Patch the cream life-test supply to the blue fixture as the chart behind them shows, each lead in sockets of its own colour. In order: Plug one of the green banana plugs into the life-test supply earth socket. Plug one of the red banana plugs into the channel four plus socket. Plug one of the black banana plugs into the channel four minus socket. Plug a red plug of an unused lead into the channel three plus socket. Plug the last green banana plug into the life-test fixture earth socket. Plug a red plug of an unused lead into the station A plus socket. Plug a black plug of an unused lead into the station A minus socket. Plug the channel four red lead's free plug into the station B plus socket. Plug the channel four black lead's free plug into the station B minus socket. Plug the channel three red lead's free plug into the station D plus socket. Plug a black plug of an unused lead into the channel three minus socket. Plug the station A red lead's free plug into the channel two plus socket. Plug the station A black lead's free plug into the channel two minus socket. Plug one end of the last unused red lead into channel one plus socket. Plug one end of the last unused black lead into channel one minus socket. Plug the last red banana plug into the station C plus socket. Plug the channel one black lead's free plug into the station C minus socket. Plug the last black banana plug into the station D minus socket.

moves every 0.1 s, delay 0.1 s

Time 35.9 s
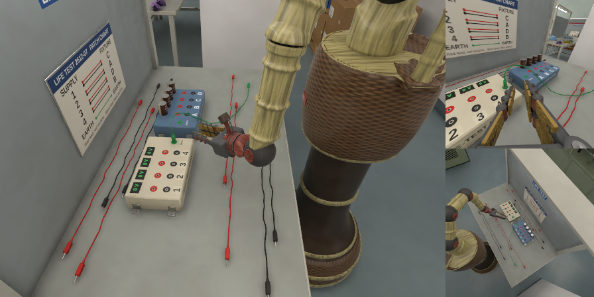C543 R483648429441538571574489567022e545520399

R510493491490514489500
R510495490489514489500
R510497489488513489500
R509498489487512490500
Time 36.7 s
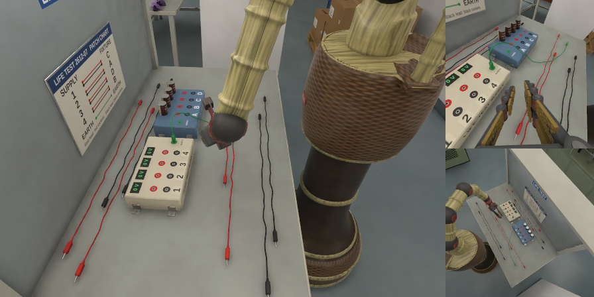C543 R491646420484573566589482542022e542503404

R509502487483512494500
R508503487483511495500
R508504487483511497500
R509505487483511498500
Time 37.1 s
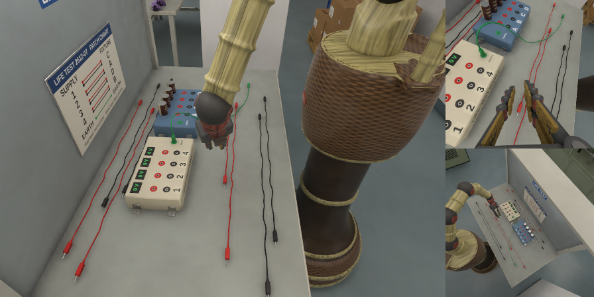C543 R495647414500587549594483531022e540497410

R509506487483511499500
R508507486482510500500
R508510487482511501500
R508512487483511502500
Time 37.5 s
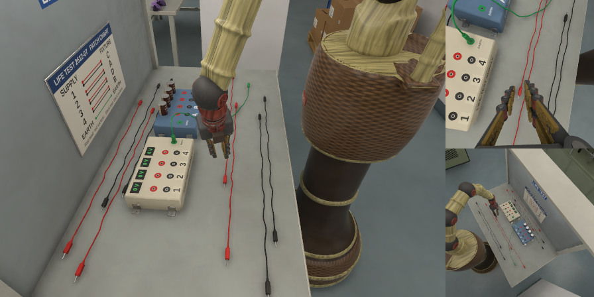C543 R498651408507596527597487520022e539493415

R508513488484511503500
R507514490485510505500
R506515493487510505500
R504515496489509505500
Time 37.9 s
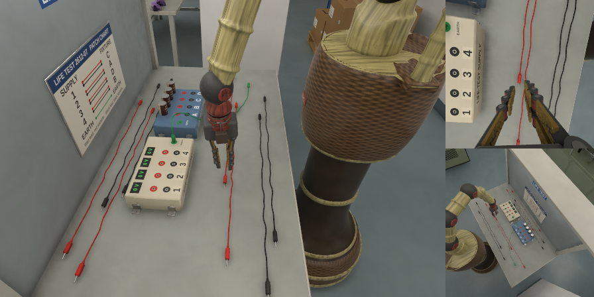C543 R501656403506600506599493508022e538493420

R502515498492507504500
R501514501495504503500
R501512502
R501509502
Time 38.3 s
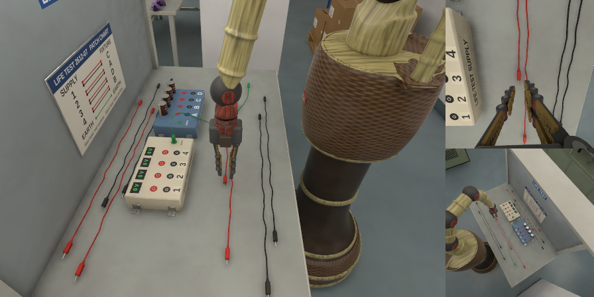C543 R503664401500600492600500497022e537497423

hold
hold
hold
hold
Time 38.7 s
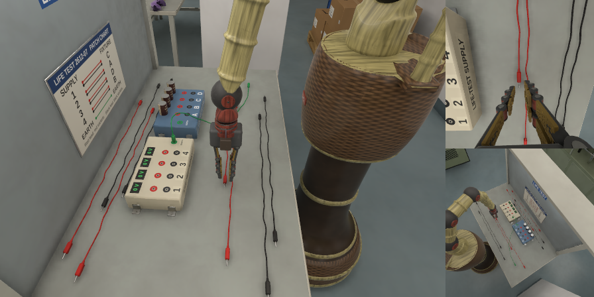C543 R503667401500600492600500497022e537499423

hold
R500503510500501500500
R499508518500502500500
R500513519499503500500
R500514515
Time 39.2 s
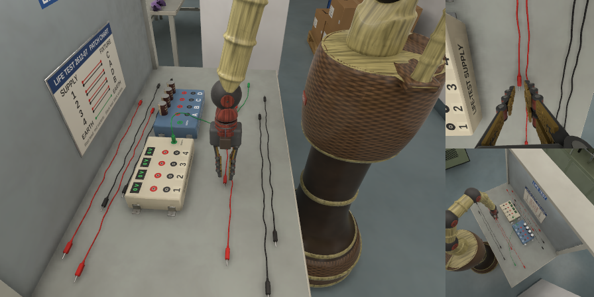C543 R502669405500600492600500496022e535501425

R502513509500501500500
R501510504
R500506501500501501500
hold
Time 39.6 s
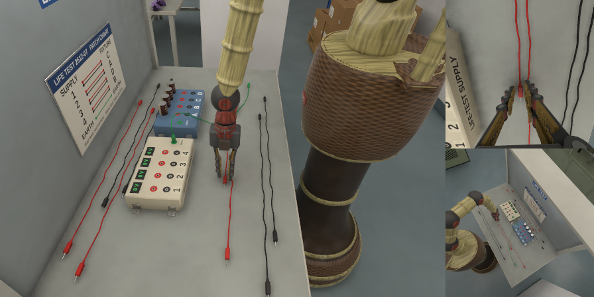C543 R502674409500600491600500494022e534506427

R500499501
R499498501500500500500
R499500501
R500502501
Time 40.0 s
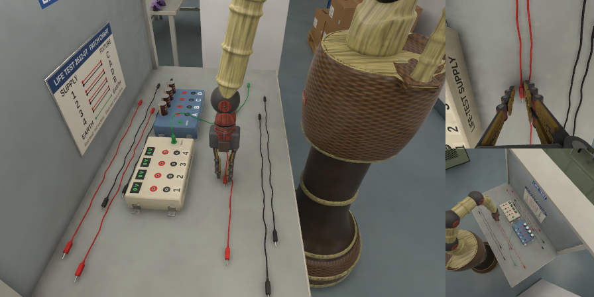C543 R501675408499600491600500493022e533507427

R502504501
R502504501
hold
hold
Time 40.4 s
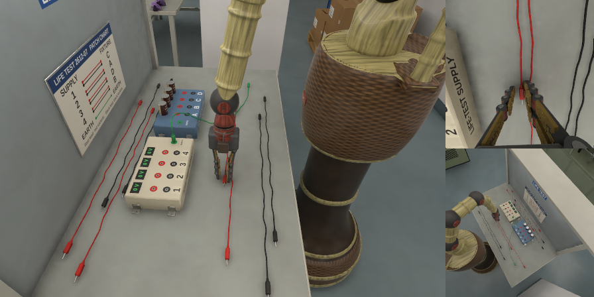C543 R501677408499600491600500493022e533508427

hold
hold
hold
R501502501499500500478
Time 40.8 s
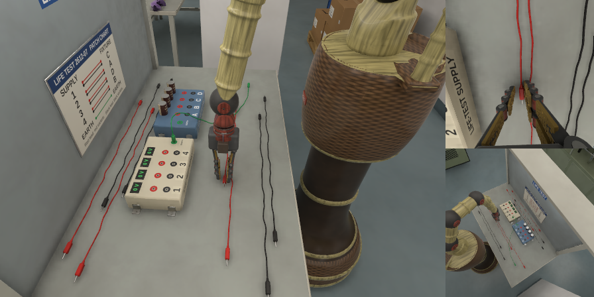C543 R501677408500600492600500493022e533508427

hold
R501502501500500501500
hold
hold
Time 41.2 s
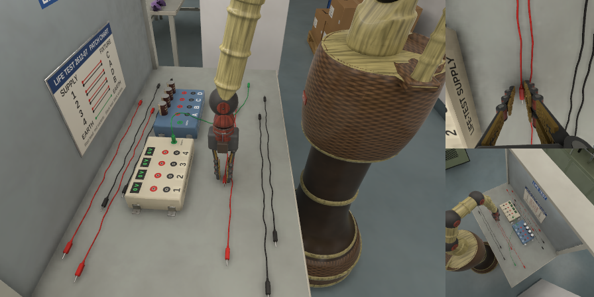C543 R501677408500600492600499493022e532509427

hold
hold
hold
hold
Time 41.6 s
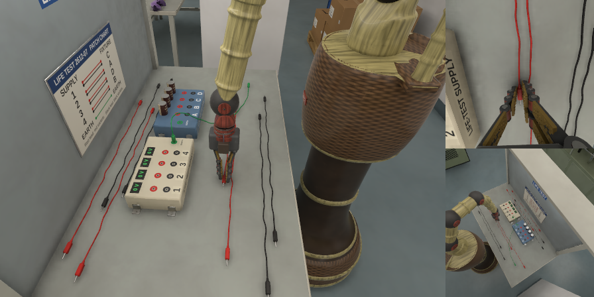C543 R502677408500600492600499493012e532509427

hold
hold
hold
R499491501
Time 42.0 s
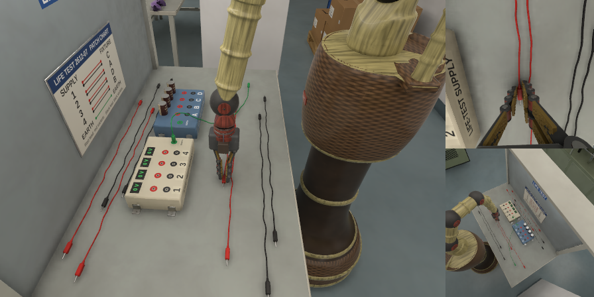C543 R502677409500600492600499493011e532509427

R498481501500499501500
R498472502502496498500
R498470503506492496500
R496470504510489494500
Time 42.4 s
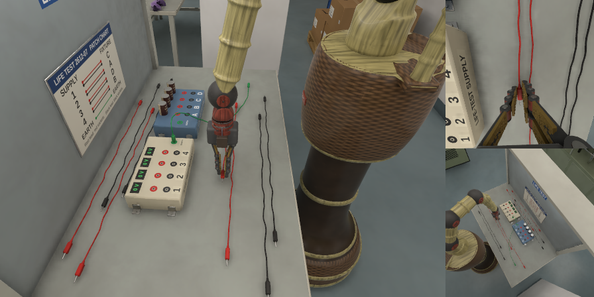C543 R500669409501600493600499497011e533503427

R495473505513487494500
R492475506514487495500
R491477506515487496500
R490478507516487497500
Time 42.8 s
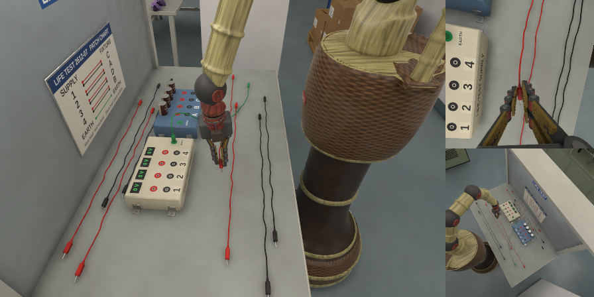C543 R498660410508599509599491511011e533496423

R490480507517488498500
R489482507517489500500
R489484507517488502500
R488484507517488503500
